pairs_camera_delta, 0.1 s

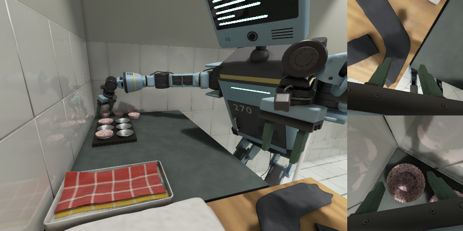R -459 -30 1089, -40 79 47, 49 -25 84, 85. L 254 86 394, -3 95 30, -51 -27 82, 55. Base. Camera 357, 3 -95 -30

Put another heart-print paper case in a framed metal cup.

R: position x=+0 y=+7 z=+2
